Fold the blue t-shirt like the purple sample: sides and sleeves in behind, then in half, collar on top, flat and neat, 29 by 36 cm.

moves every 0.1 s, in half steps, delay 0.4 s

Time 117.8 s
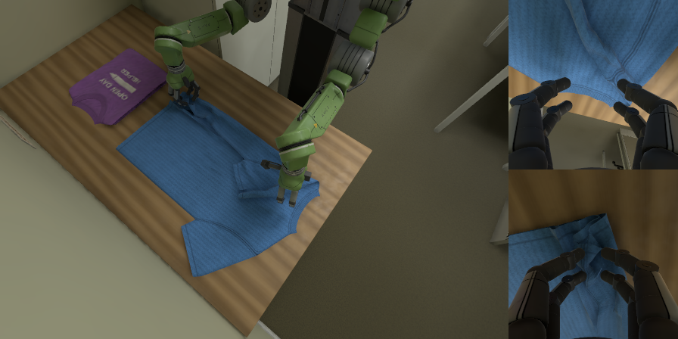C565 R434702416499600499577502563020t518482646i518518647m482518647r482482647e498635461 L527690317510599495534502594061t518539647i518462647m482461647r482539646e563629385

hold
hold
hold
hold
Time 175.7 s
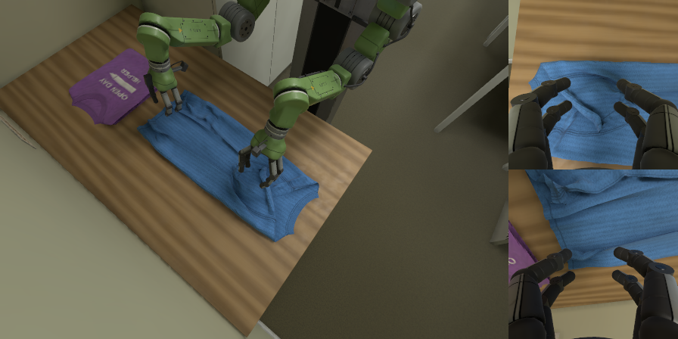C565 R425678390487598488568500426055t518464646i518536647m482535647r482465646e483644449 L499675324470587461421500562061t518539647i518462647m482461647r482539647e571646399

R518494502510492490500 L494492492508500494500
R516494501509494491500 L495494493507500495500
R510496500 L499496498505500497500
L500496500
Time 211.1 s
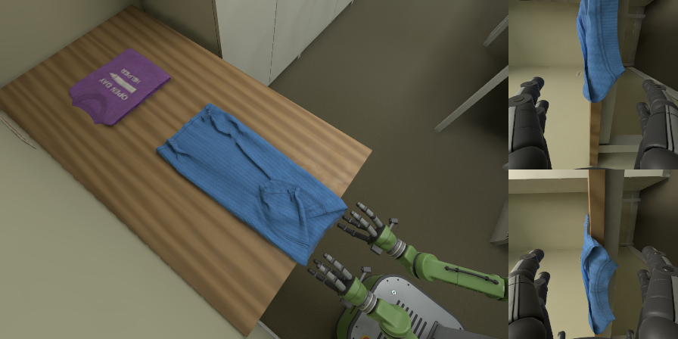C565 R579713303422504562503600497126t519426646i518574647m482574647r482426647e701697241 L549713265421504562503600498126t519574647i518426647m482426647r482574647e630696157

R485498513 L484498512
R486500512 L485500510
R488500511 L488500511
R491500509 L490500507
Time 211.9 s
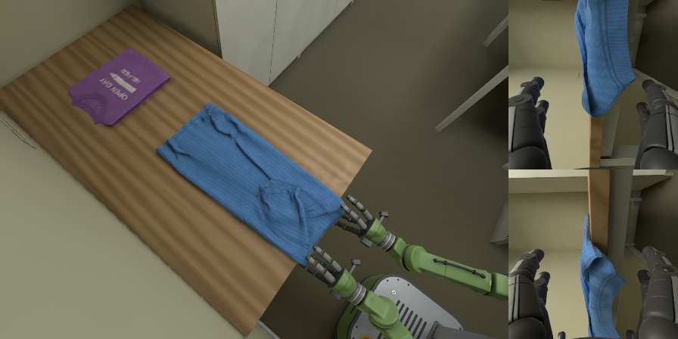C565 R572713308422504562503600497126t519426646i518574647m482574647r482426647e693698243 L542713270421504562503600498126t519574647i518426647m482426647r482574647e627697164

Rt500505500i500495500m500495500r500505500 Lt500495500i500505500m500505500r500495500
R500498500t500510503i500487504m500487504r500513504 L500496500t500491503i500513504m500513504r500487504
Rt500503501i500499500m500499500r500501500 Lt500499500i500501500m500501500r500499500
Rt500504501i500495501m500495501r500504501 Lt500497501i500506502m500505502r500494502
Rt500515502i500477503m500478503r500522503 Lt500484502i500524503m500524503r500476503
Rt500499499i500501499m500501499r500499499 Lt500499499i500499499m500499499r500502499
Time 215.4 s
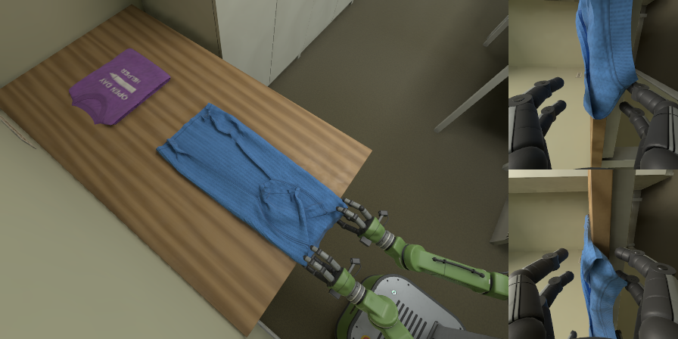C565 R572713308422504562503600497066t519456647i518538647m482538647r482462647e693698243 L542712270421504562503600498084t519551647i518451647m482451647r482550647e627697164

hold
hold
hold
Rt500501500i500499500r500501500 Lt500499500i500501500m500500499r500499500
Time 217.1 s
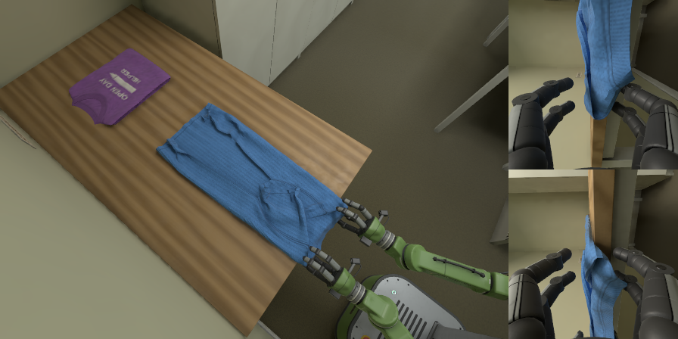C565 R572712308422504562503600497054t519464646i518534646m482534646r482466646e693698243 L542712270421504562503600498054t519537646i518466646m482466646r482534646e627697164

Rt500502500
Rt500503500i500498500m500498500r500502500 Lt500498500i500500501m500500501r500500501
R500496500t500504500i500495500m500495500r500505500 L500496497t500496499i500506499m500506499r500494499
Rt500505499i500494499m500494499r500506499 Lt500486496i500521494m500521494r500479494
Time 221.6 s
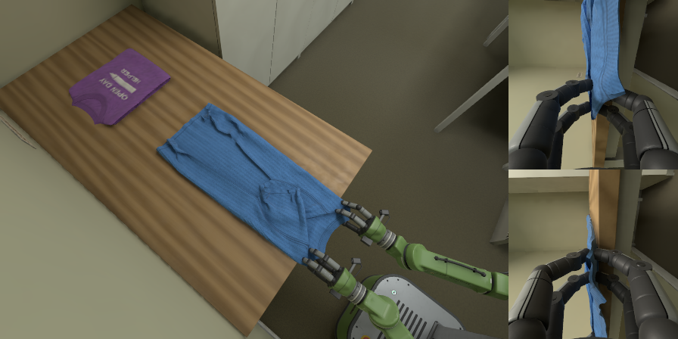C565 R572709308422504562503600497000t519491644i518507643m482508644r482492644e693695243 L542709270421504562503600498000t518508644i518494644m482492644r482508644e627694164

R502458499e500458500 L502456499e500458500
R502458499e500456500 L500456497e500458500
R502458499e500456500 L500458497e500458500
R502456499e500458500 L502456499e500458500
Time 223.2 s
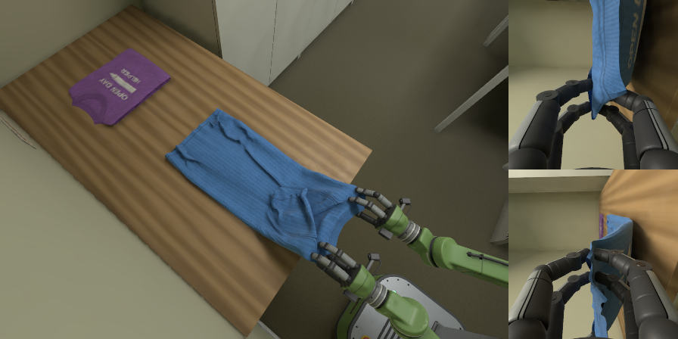C565 R572679308422504562503600498000t519491644i518507643m482508644r482492644e693665243 L542679270421504562503600498000t518508644i518494644m482492644r482508644e627665164

R503492500498500497500 L500490497498500497500
R503484500495500493500 L499484498495500493500
R501476502494500492500 L500478500493500493500
R500474500493500490500 L500474500491500491500
R498470501490500490500 L500472500489498488500
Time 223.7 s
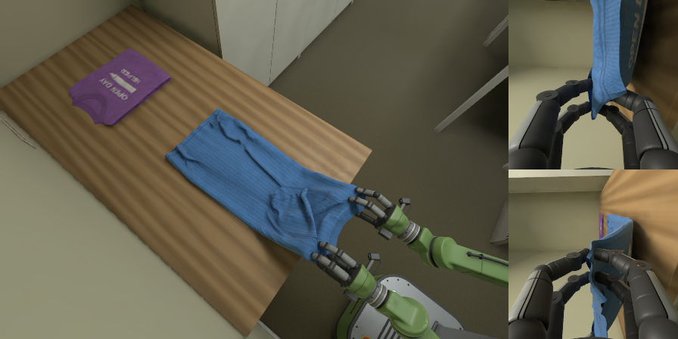C565 R572679308422505562504600497000t519491644i518507643m482508644r482492644e693665243 L542678270421505562504600497000t518508644i518494644m482492644r482508644e627664164

R498470501488500486500 L498470501490500485500
R497468502490500485500 L500468503490500485500
R496466501488500484500 L498466504488500486500
R494464502487500485500 L496464505487500485500
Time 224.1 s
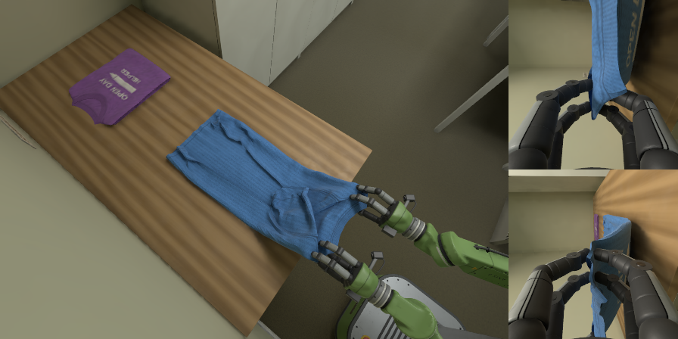C565 R572674309422513561510599492000t519491644i518507643m482508644r482492644e693662243 L541674270422514561511599491000t518508644i518494644m482492644r482508644e627662164

R495464503486500483500 L493462505487500482500
R493464505487500482500 L493462505487500482500
R493462505487498482500e464490515 L495464506486500483500
R492462506488498484500 L493464507487500485500
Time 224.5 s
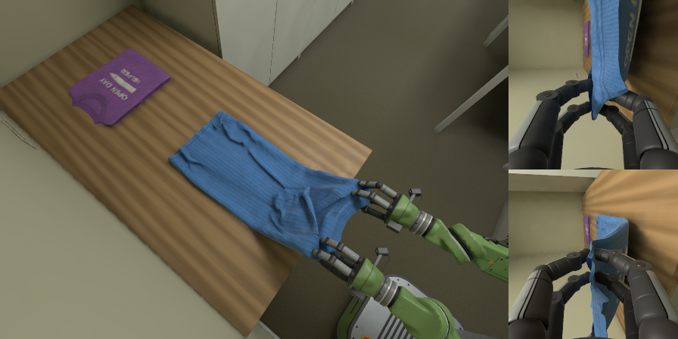C565 R571668309425527560521596483000t519491644i518507643m482508644r482492644e690659245 L540667271424527559521596483000t518508644i518494644m482492644r482508644e626658167

R491464509487500485500 L491464509488500484500
R490466510488500486500 L489464508488500484500
R489466508490500485500 L487464509488500486500
R487466509491500487500 L487468509489500488500
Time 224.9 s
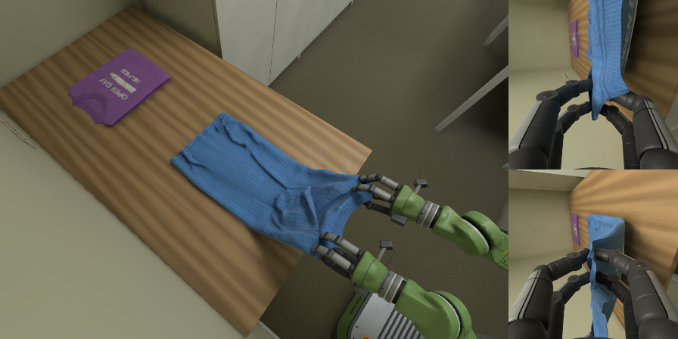C565 R569661311428542556533591474000t519491644i518508643m482508644r482492644e683656247 L539661272428542556533591474000t518508644i518494644m482492644r482509644e622655173

R486468512491500487500 L488470511491500487500
R486472512491500487500 L486472512491500487500
R486474512489502488500 L484472512491500487500
R486476512490502490500 L485476510492500489500
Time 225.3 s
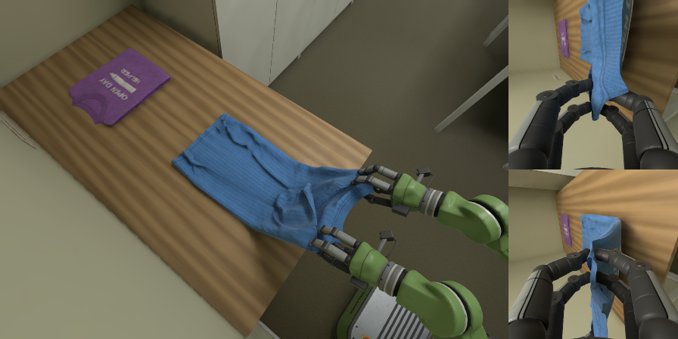C565 R567655312433552553541585468000t519492644i518508643m482508644r482492644e676653251 L537655274432552552541585468000t518508644i518494644m482492644r482509644e618652180

R487478509493500490500 L488478511491500491500
R489480508494500492500 L491480509493500493500
R492482506495500493500 L492482506495500493500
R495486503 L494488502
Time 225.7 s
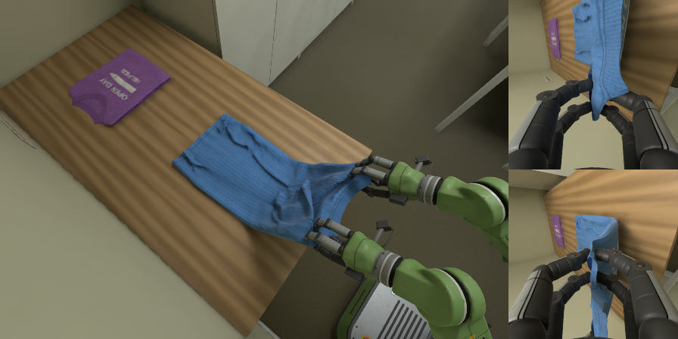C565 R563650315438562548549578461000t519492644i518508643m482508644r482492644e664646256 L533649277438562548549578462000t518508644i518494644m482492644r482509644e611645190

R500494500499500498500 L498494501499500498500
Rr500535476
hold
hold
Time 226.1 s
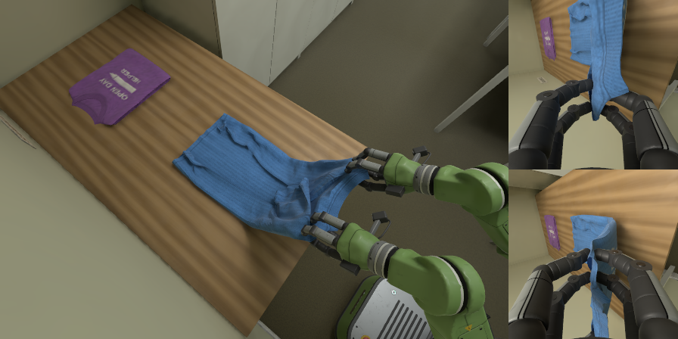C565 R561647317441567546553575459000t519492643i518508643m482508644r482492644e659643259 L531646279441566546552575459000t518508644i518494644m482492644r482509644e607642194

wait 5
R502486499499500498500 L503486498499500498500
R502474499498500497500 L502474499498500497500
R500466500498500497500 L500466500497500495500
R500464500497500495500 L499466498497500495500
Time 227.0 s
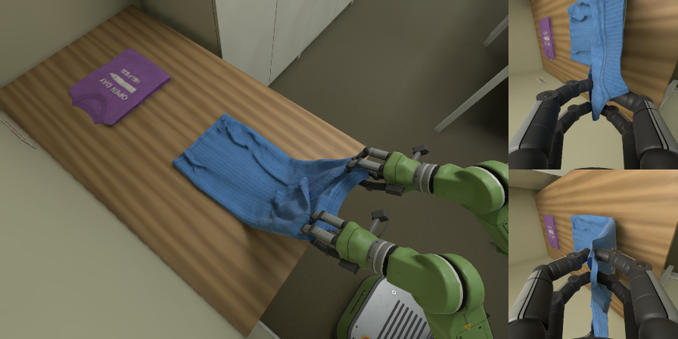C565 R561646317442567546553574459000t519492643i518508643m482508644r482492644e659642259 L531646279441567546552574459000t518508644i518494644m482492644r482509644e607642195

R498462501494500495500 L500460500497500495500
R498460501494500495500 L498462501495500493500
R497462502495500493500i500466477 L497462502495500493500
R497464502495500493500 L497466502494500492500
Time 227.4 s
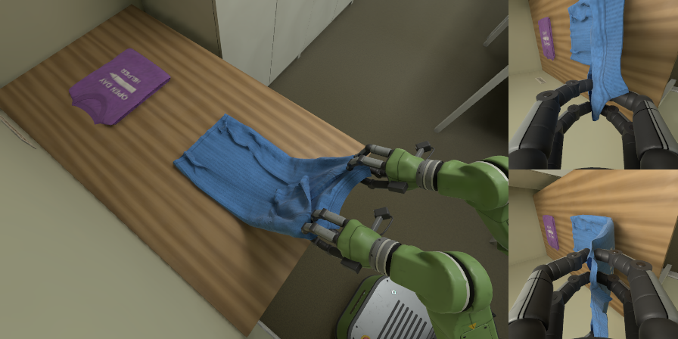C565 R561642317443569545554573458000t519492643i518508643m482508644r482492644e655639261 L531641279443569544554572457000t518508644i518494644m482492644r482509644e604638198

R495470503495500493500 L495470503494500492500
R495478506495500493500 L493478505494500495500
R493488507495500493500 L492488506494500495500
R489494508495500493500 L490494510497500495500
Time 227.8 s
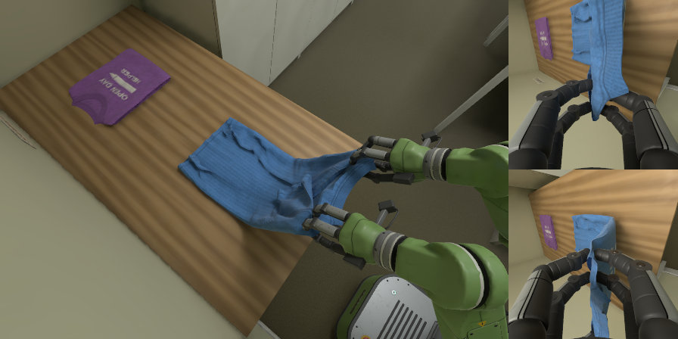C565 R560635317446573543557569455000t519492643i518508643m482508644r482492644e651634263 L530635279446572543557569455000t518508644i518494644m482492644r482509644e602633201

R484498512497500495500 L483496514497500495500
R478498518496500498500 L478498518
R473498521496500498500 L475498520498500497500e476484525
R472500522498500497500 L473500521497500495500e474482526
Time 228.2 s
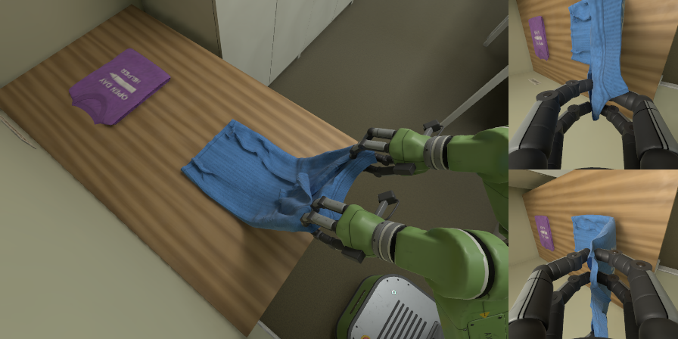C565 R558631319450577540561564453000t519492643i518508643m482508644r482492644e645627266 L528630281450577539561564452000t518508644i518494644m482493644r482509645e597626206

R473500521498500497500 L472500522e472480527
R475498520498500497500 L473500521498500497500
R477500519498500497500 L475500517
R478500518 L478498518499500498500
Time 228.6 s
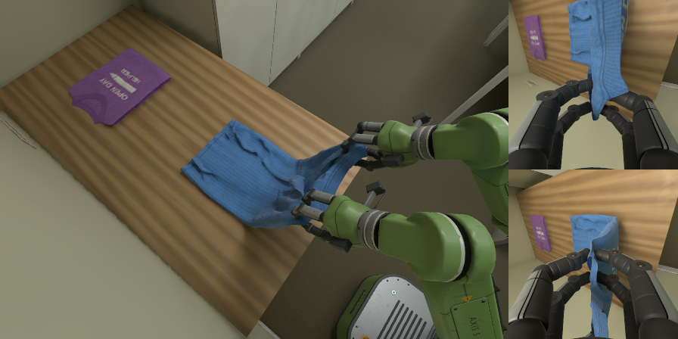C565 R553631323452580537563561451000t519492643i518508643m482508644r482492644e640622270 L523631285452579537563561451000t518508644i518494644m482493644r482509645e592622211

R478500518 L480502517
R480502517499500498500 L480502517499500498500
R482502515 L480502517
R483502514 L480502514
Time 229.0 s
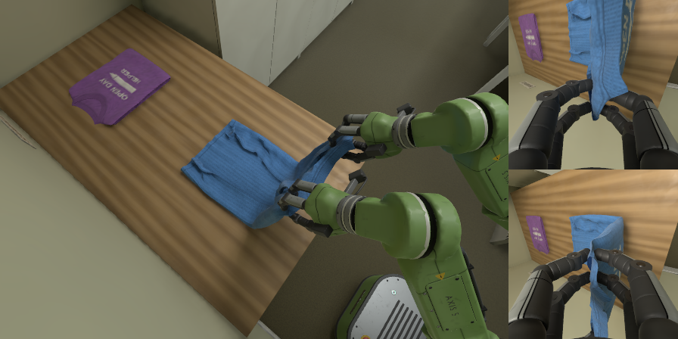C565 R548631327455582536564558450000t519492643i518508643m482508644r482492644e636619273 L518631289454581536564558450000t518508644i518494644m482493644r482509645e589619214

R483502514500500500500 L484502512500500500500
R484502512 L485502510499500498500
R487502509 L488500511
R491502509497500500500 L490502510
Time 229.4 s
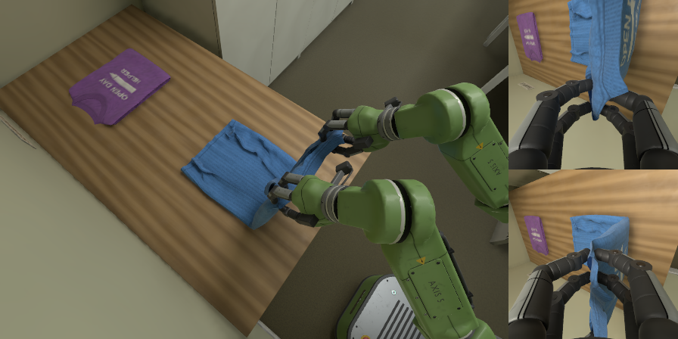C565 R543632331456582535565557449000t519492643i518508643m482508644r482492644e631614276 L512632293455582535565557449000t518508644i518494644m482493644r482509645e584615218

R496498505
R500496500500500500500 L500498500
hold
R503498498
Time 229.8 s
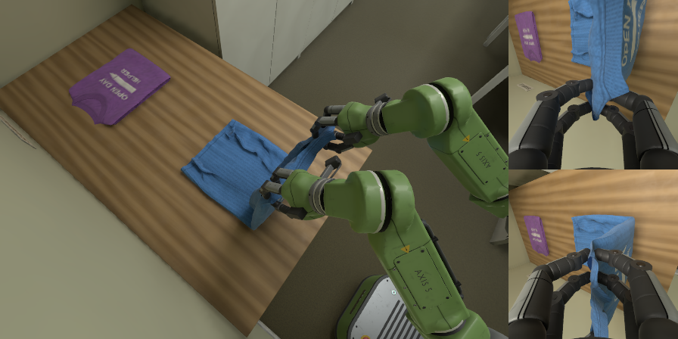C565 R539633334456583535565556449000t519492643i518508643m482508644r482492644e629612277 L509633296456583534565556449000t518508644i518494644m482493644r482509645e583613220

hold
hold
hold
hold
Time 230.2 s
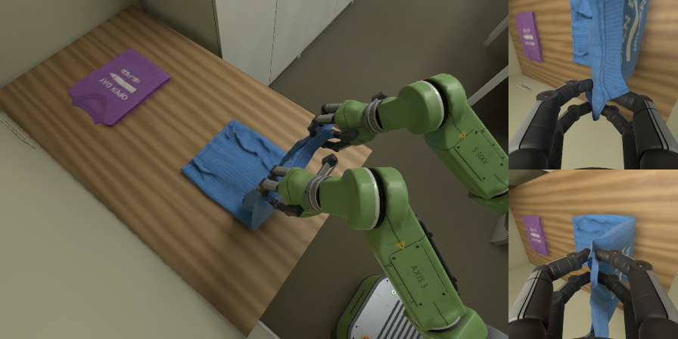C565 R538633335456583534565556449000t519492643i518508643m482508644r482492644e628611278 L508633297456583534565556449000t518508644i518494644m482493644r482509645e582612220

hold
hold
hold
hold
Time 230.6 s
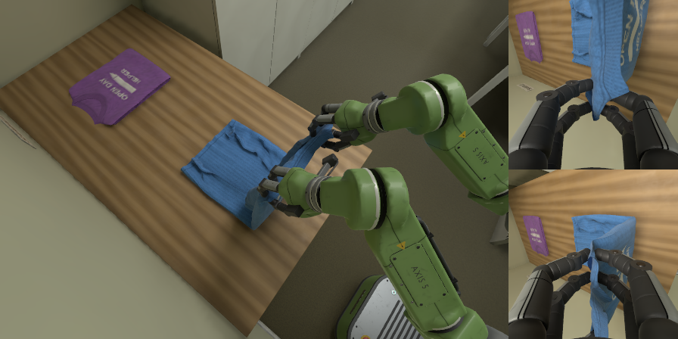C565 R538633335456583534565556449000t519492643i518508643m482508644r482492644e628611278 L508633297456583534565556449000t518508644i518494644m482493644r482509645e582612220

hold
hold
hold
hold
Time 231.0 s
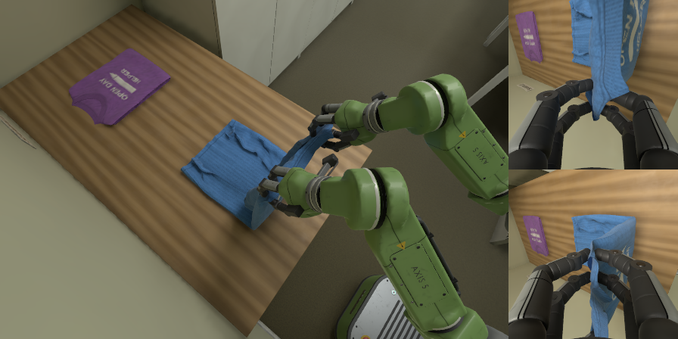C565 R538633335456583534565556449000t519492643i518508643m482508644r482492644e628611278 L508633296456583534565556449000t518508644i518494644m482493644r482509645e582612220

hold
hold
hold
hold
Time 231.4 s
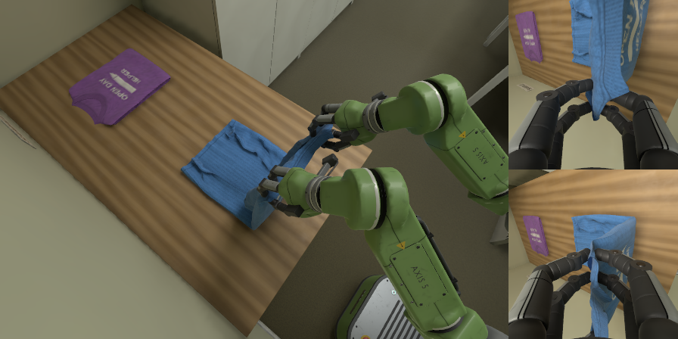C565 R538633335456583534565556449000t519492643i518508643m482508644r482492644e628611278 L508633297456583534565556449000t518508644i518494644m482493644r482509645e582612220

hold
hold
R503498498 L502498496 B501500500
R505498497 L504498495 B502500500
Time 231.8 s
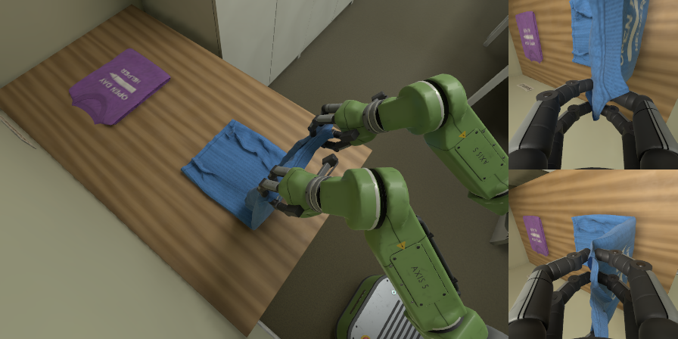C565 R538633335456583534565556449000t519492643i518508643m482508644r482492644e628611278 L508633297456583534565556449000t518508644i518494644m482493644r482509645e582612220

R507498493 L508498494 B503500500
R509500491 L510500493 B504500500
R511498492 L511500492 B506500500
R513498491 L512498489 B507500500
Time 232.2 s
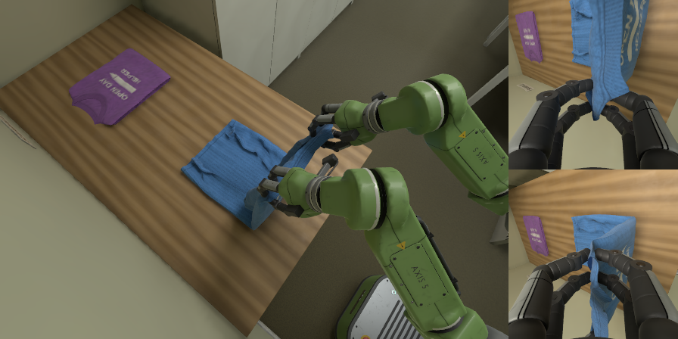C565 R538633335456583534565556449000t519492643i518508643m482508644r482492644e628611278 L508633296456583534565556449000t518508644i518494644m482493644r482509645e582612221

R512498489 L512498489 B508500500
R514498488 L514500488 B508500500
R517498486 L517498486 B509500500
R519498482 L520498483 B510500500
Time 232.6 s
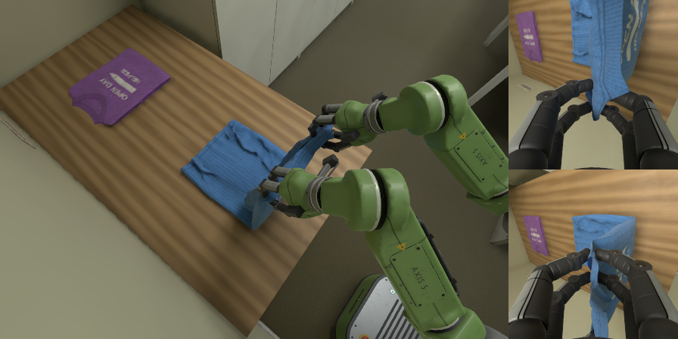C565 R539633334456583534565556449000t519492643i518508643m482508644r482492644e628613279 L508633296455583534565556449000t518508644i518494644m482493644r482509645e581614221

R519498482 L522498482 B512500500
R520498483 L520498483 B513500501
R522500482 L520498483499500498500 B513500501
R522500479 L522500479 B514500500
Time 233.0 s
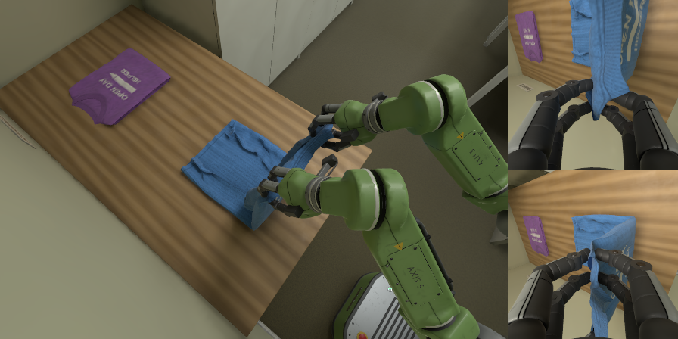C565 R539633334456583534565556449000t519492643i518508643m482508644r482492644e627616280 L508633296455583534565556449000t518508644i518494644m482493644r482509645e581616221

R524500478 L524498478 B515500500
R527496479 L525498477 B515500500
R527498479 L527500479 B515500500
R527498476 L528498478 B516500500
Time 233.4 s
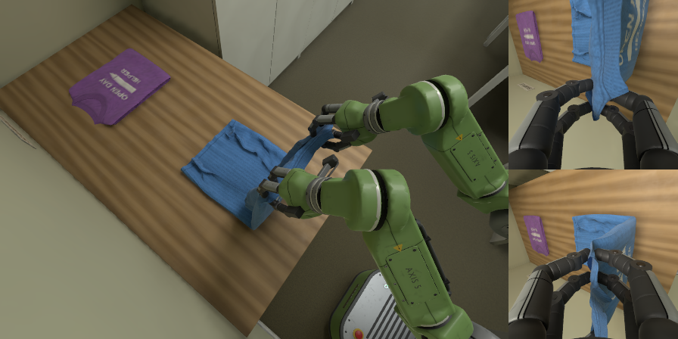C565 R538633334456583534565556449000t519492643i518508643m482508644r482492644e626618281 L508633296456583534565556449000t518508644i518494644m482493644r482509645e580618222

R527498476 L527496476 B517500500
R525500477 L525500477 B517500500
R527500479 L527500476 B518500500
R529500475 L529500475 B518500501
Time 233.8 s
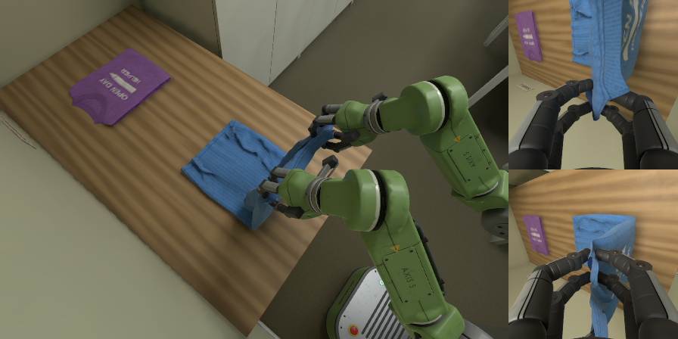C565 R539633334456583534565556449000t519492643i518508643m482508644r482492644e625622282 L509633296456583534565556449000t518508644i518494644m482493644r482509645e578621223

R529500475 L529498475 B518500501
R529498475 L529498475 B518500500
R529496475 L529498475 B518500500
R529500475 L527498476 B517500500
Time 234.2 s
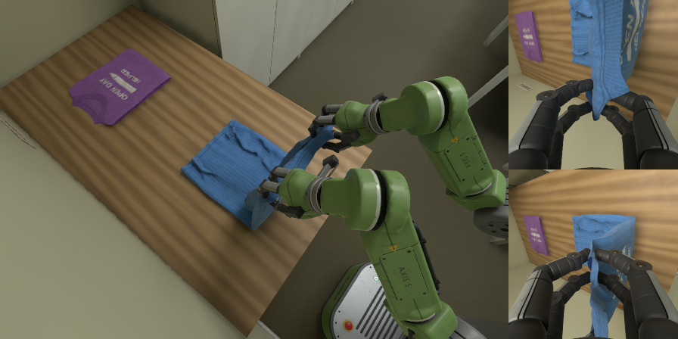C565 R539633334456583534565556449000t519492643i518508643m482508644r482492644e624624284 L509633296456583534565556449000t518508644i518494644m482493644r482509645e576623223

R528500478e510504493 L528498478e514516485 B517500500
R527498476e522504487 L530500476 B517500500
R527498476 L527498476 B517500501
R527498476 L525498477 B517500501
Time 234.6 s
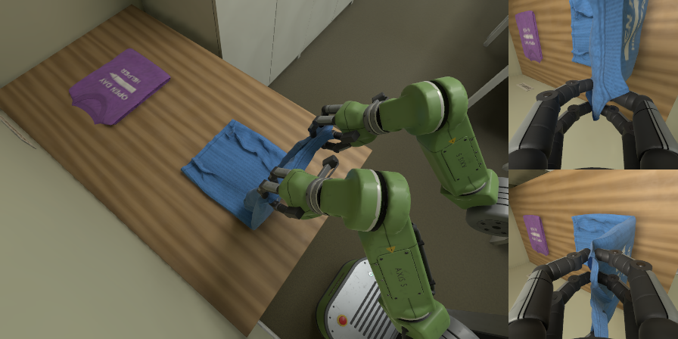C565 R538633334456583534565556449000t519492643i518508643m482508644r482492644e623627286 L508633296456583534565556449000t518508644i518494644m482493644r482509645e574626224

R527500476 L525500477 B516500500
R525498480 L524500478 B515500500
R523500481 L525498480 B515500500
R522498479 L525498480 B514500500
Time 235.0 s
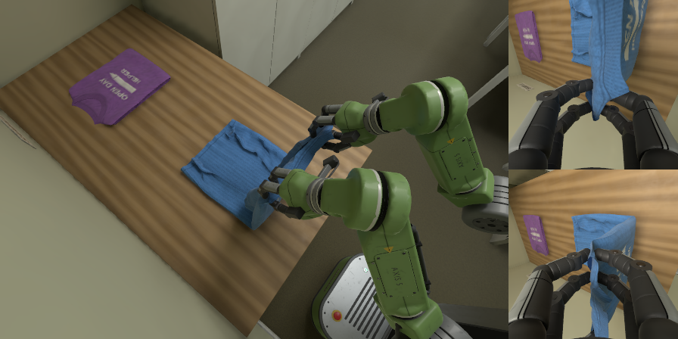C565 R538633334456583534565556449000t519492643i518508643m482508644r482492644e622628287 L508633295456583534566556449000t518508644i518494644m482493644r482509645e573628225

R522500482 L522498482 B513500500
R522500482 L519500482 B513500500
R522498482 L519498482 B512500500
R517498483 L518498485 B511500500
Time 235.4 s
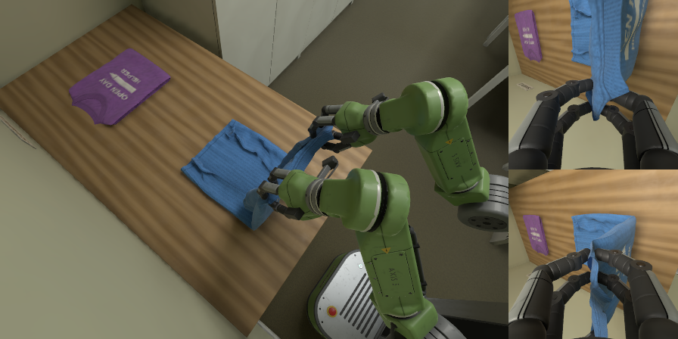C565 R538633334456583534565556449000t519492643i518508643m482508644r482492644e621630289 L508633295456583534566556449000t518508644i518494644m482493644r482509645e571629225

R515498487 L517498486 B510500500
R515498487 L515500487 B509500500
R514500488 L514500488 B508500500
R512500489 L512498489 B507500500
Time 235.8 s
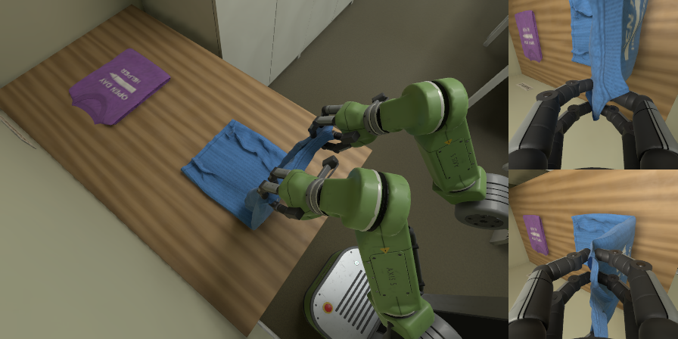C565 R538634334456583534566556449000t519492643i518508643m482508644r482492644e621631290 L508633295456583534566556449000t518508644i518494644m482493644r482509645e570630225

R511498492 L511498492 B506500500
R510498493 L508500494 B505500500
R508498494 L508498494
B502500500
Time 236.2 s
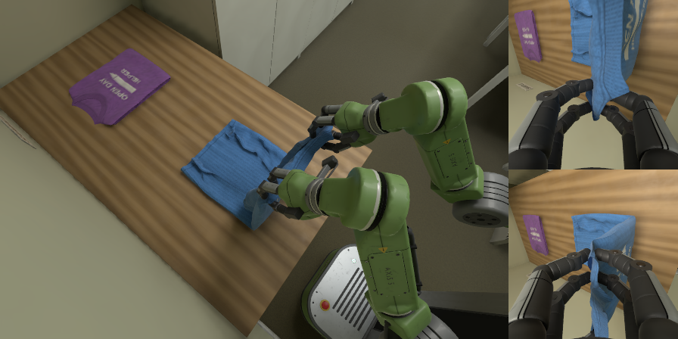C565 R538634334456583534566556449000t519492643i518508643m482508644r482492644e620632291 L508633295456583534566556449000t518508644i518494644m482493644r482509645e569631225

L505498497
R502498496
hold
hold
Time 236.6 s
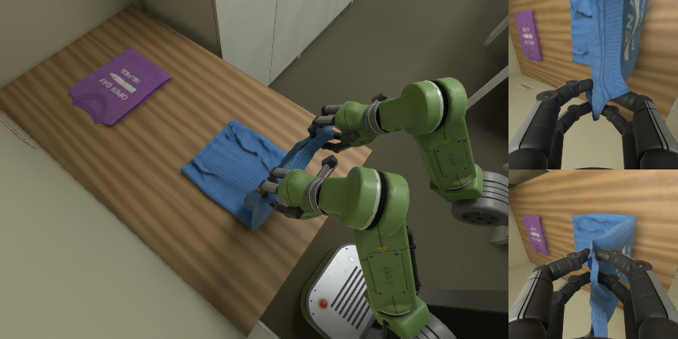C565 R538633334456583534566556449000t519492643i518508643m482508644r482492644e620632291 L508633296456583534566556449000t518508644i518494644m482493644r482509645e569631225

hold
hold
hold
R498502504 L498502504
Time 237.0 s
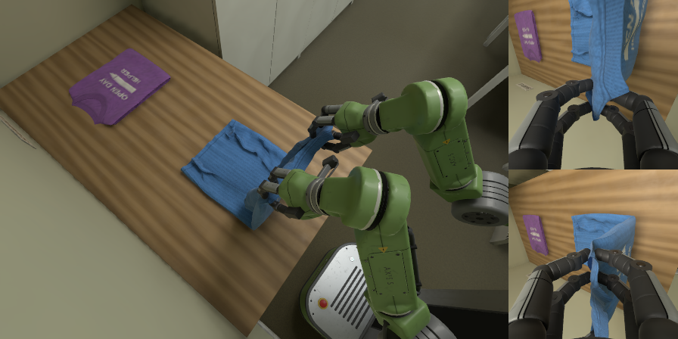C565 R538633334456583534566556449000t519492643i518508643m482508644r482492644e620632291 L508633296456583534566556449000t518508644i518494644m482493644r482509645e569631225

R493504510499500498500 L491504509499500498500
R490508514e490494507 L489508513e487504516
R489508515499500498500e489496508 L486508515499500498500
R488510518e485502510 L486512515e491500511
R487510519499500498500 L484512516499502498500e488498514
R485512518e489498508 L483514517498502497500e485500518
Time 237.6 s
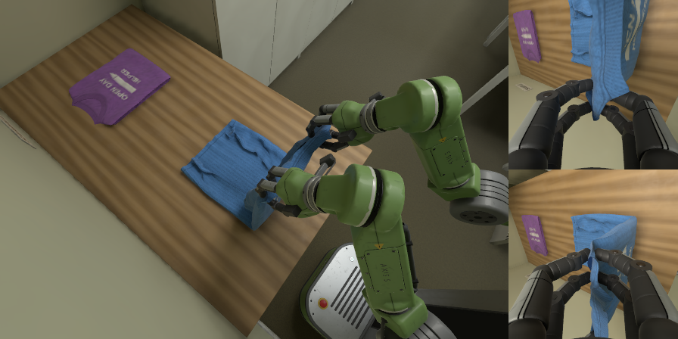C565 R537635335457584534566555449000t519492643i518508643m482508644r482492644e619631292 L507634297457584533566555449000t518508644i518494644m482493644r482509645e567631227

R484516519499502498500e482500513 L481514518e489498513
R481518521498502497500e489500508 L479516519499500498500e484500519
R479520522e477500516 L478520521498500497500e489502513
R477520523496500498500e487500509 L477520523e479500522
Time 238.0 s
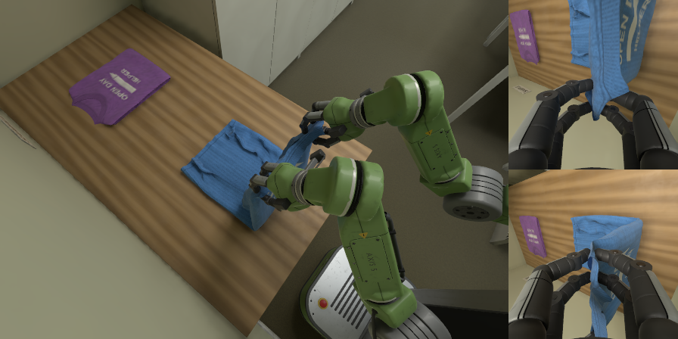C565 R534637339458585533567553448000t519492643i518508643m482508644r482492644e616631295 L503637301458585532567553447000t518508644i518494644m482493644r482509645e564631230

R476522525496500498500 L477524523498500497500
R476524525497500495500 L476526525497500495500
R474526526497500495500 L473528524495500493500
R473530524495500493500 L470530524495500493500
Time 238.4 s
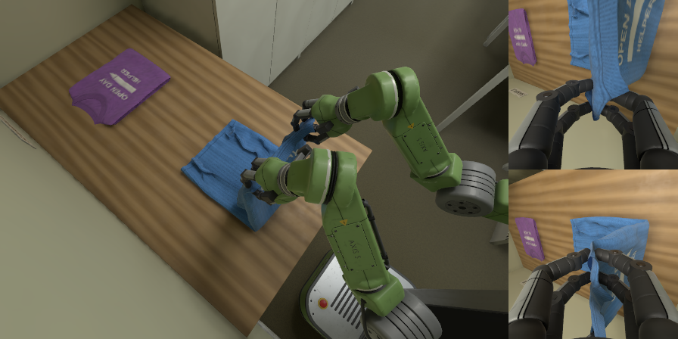C565 R529642344460586532568551447000t519492643i518508643m482508644r482492644e612631297 L498642305460586531568551447000t518508644i518494644m482493644r482509645e561630234

R470534524495500493500 L470532524495500493500
R470534524495500493500m500465476 L470534524495500493500
R470534524494500495500 L470534524495500493500m500536475
R472534522494500495500 L472534522495500493500
